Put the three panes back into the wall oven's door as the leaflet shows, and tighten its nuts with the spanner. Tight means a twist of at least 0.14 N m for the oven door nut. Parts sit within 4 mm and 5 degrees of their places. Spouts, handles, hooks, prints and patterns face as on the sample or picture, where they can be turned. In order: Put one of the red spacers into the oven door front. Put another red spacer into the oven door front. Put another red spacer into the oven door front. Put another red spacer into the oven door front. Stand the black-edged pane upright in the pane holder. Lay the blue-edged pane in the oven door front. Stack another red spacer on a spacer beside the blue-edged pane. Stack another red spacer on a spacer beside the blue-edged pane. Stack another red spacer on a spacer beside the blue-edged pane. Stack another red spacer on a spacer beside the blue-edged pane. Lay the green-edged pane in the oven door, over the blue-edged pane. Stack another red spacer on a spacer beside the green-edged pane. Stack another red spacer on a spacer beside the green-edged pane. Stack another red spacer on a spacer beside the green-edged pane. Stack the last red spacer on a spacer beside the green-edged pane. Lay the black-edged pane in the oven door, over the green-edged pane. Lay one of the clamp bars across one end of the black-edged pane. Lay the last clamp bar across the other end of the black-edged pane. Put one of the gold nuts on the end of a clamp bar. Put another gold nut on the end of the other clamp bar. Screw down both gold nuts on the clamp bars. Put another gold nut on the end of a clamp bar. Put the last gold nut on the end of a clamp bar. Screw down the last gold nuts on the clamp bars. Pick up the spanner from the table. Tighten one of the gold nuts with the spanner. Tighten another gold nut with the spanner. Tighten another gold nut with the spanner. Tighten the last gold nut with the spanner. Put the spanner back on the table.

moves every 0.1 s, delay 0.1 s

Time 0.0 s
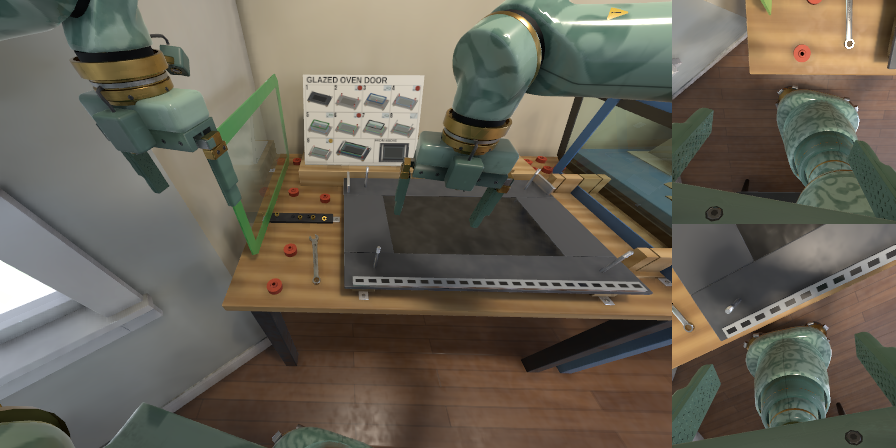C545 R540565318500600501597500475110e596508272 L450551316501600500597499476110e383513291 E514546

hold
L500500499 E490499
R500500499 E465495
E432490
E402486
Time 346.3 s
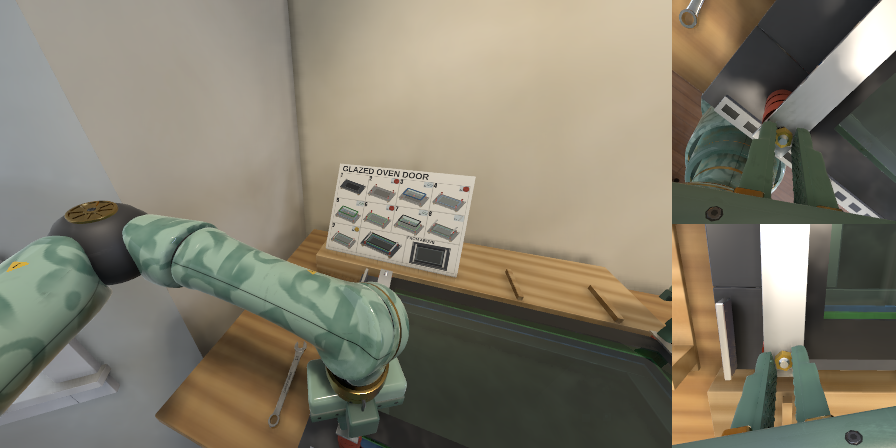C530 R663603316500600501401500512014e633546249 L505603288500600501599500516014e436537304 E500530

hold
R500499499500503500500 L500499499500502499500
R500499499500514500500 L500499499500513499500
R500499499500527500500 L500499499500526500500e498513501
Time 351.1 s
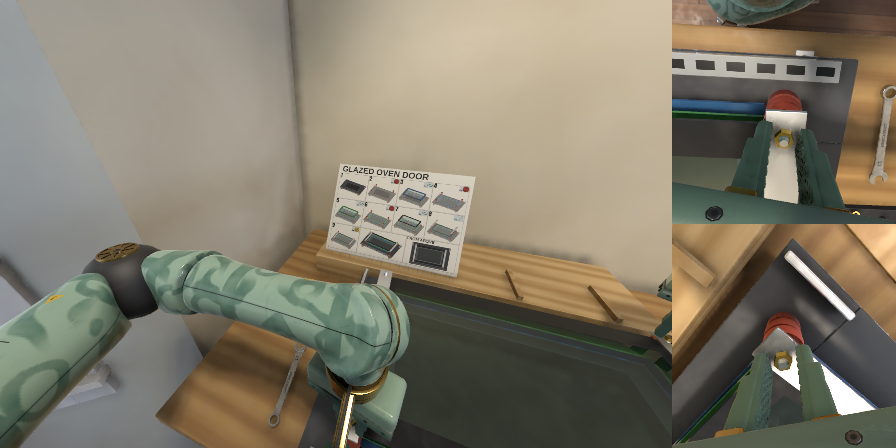C530 R663603316500600501565501424021e633543249 L504604288499600500409499541021e435550305 E500530

R500499499500449500500 L500499499500450500500e502482499
R500500499500449500500 L500499499500449500500
R500500499500449500500 L499499499500448500500
R500500499500448500500 L500500500500448500500
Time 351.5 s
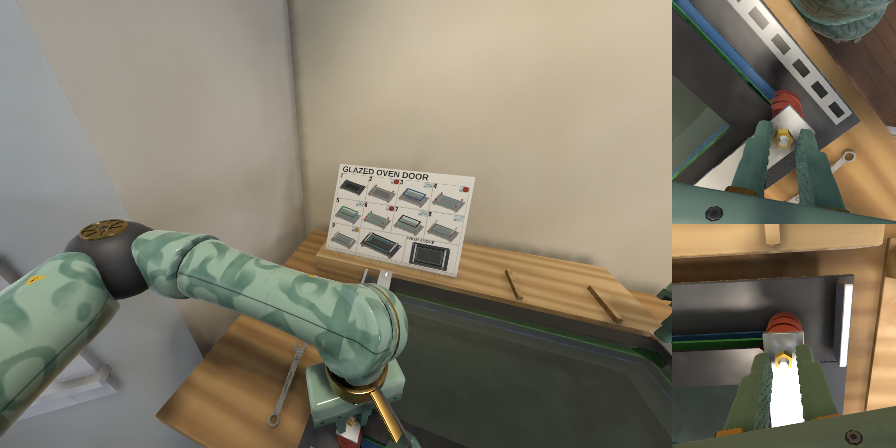C530 R663604316500600501600500492021e633544250 L505605288500600500407500464021e435542305 E500530

R500499500501449500500 L500500500500449500500
R500499500501448500500 L500499500500449500500e502483498
R499499499500449499500e501498501 L500499499500449500500
R499500499500449499500 L500499499500450500500
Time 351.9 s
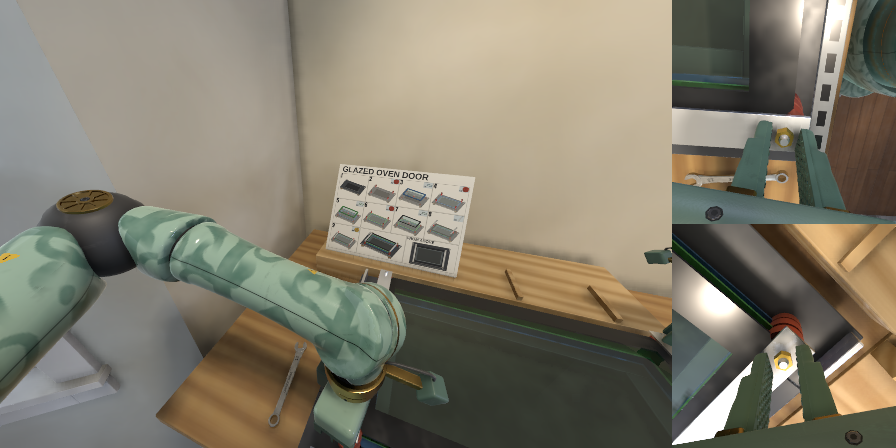C530 R663603316499600501575500566021e633546249 L505604288500600500461500408021e436533304 E500530

R500499500500448500500 L500499500500449500500
R500500499500449500500 L500499500500449500500
R500500500500448500500 L499499500500448500500
R500499499500449500500 L499500499500449500500
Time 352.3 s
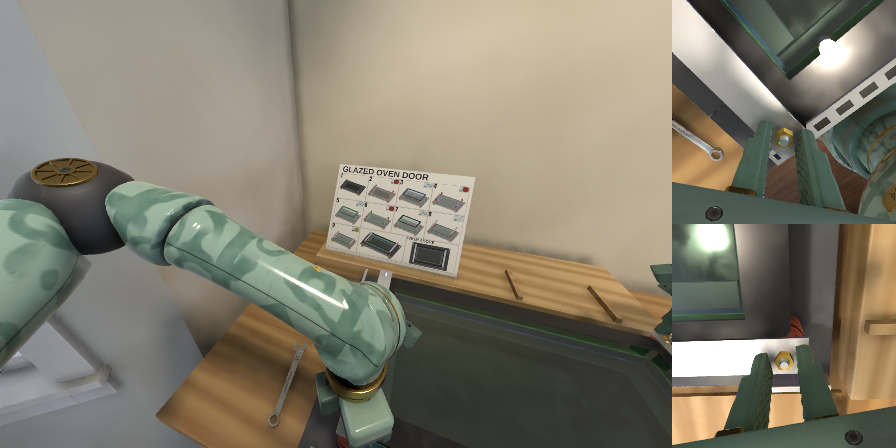C530 R662604316500600501506499600021e633546249 L505604288500600500537500407021e439523302 E500530

R500499499500449500500 L500500499500449500500
R500499500500451500500 L500499500500451499500
R500500500501457500500 L500499500500457499500
R499499500501467500500e501498499 L499499500500467500500
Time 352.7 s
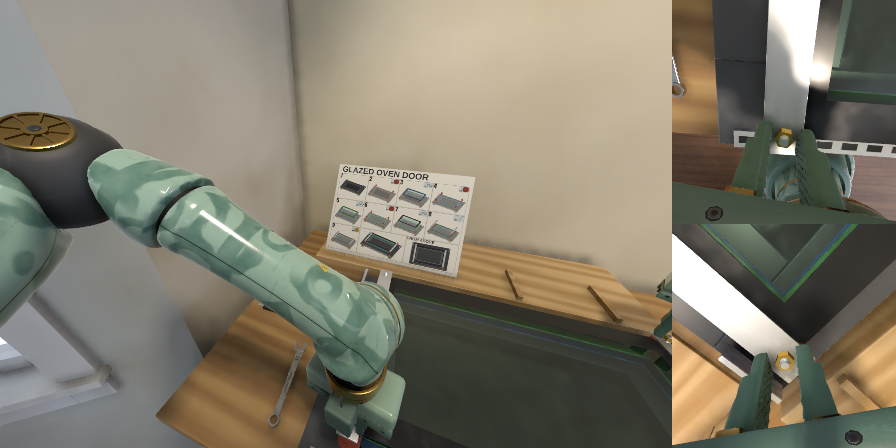C530 R663604316500600500434500575021e633547250 L505604288501600501592499460021e442514298 E500530

R500499499500481500500 L500499499500481500500
hold
hold
L499500500
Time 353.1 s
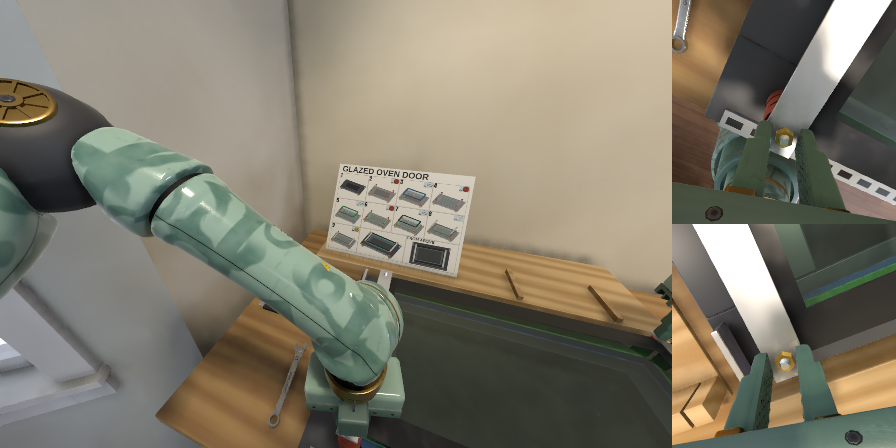C530 R663603315500600501414499551021e633546249 L505604288501600501600499491021e444510296 E500530

hold
R499499500 L500499500
R499499500500500500497 L501499499500500500497
R499499500500500500496 L501499499500500500496
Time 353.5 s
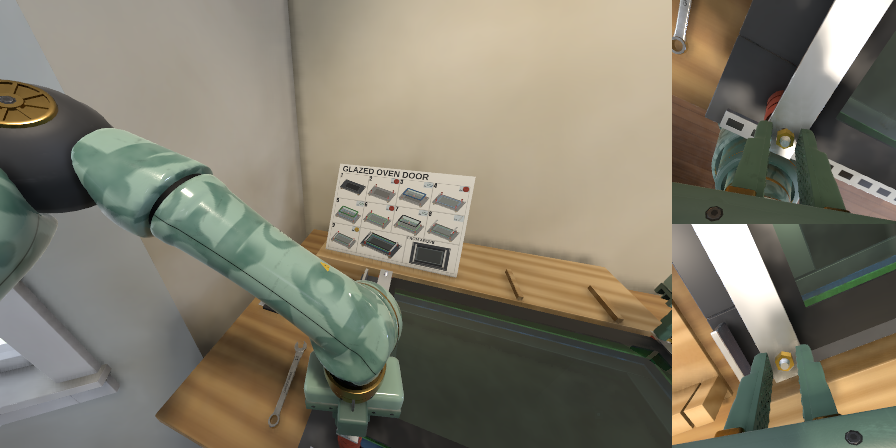C530 R663603316500600501414499551021e633546249 L505604288501600501600499491021e444510296 E500530

hold
R500499500500500500497
L499500500
R499499500500500500497
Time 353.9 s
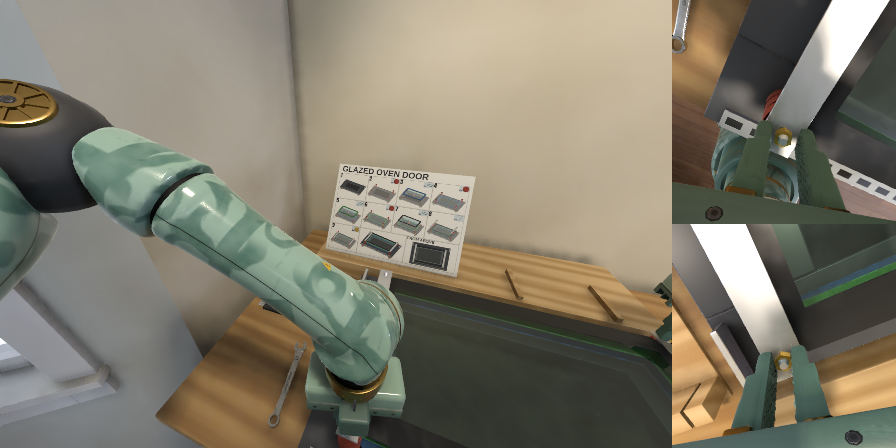C530 R662603316500600501414499551014e633546249 L505604288501600501600499491021e444510296 E500530

L500500500500500500497
hold
L500499499500500500497
hold
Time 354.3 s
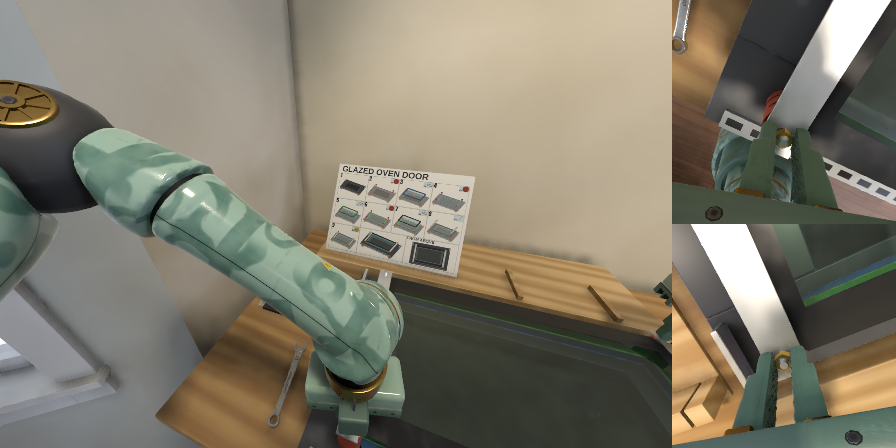C530 R662603316500600501414500551012e633546249 L505604288501600501600499491014e444510296 E500530

R499499500501502500500 L500499499500502500500
R499499500501513500500 L500499499500513500500
R499499500500527500500 L500499499500526500500
R499499500500539500500 L500499499500537500500
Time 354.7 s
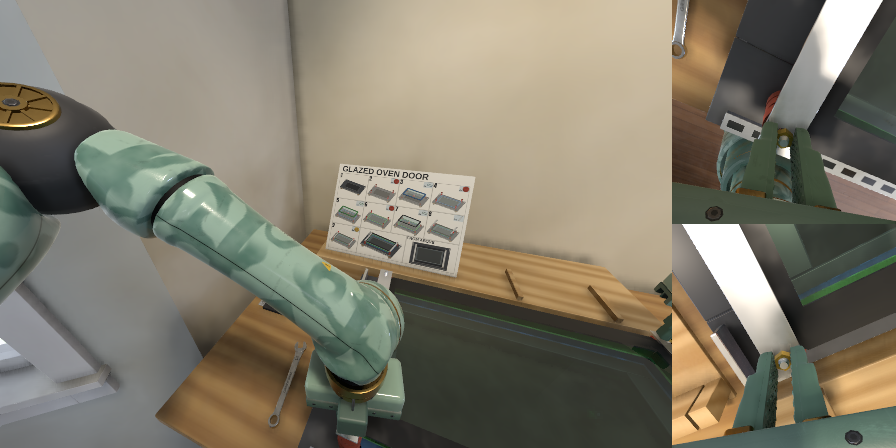C530 R662603316500600501419499559012e633546249 L505604288501600501598500482013e444511297 E500530

R499499500500548500500 L500499499500545500500
R499499500500552500500 L500500499500548500500
R499499500500552500500 L500500499499549500500
R499499500501552500500e501496501 L499500499499549500500
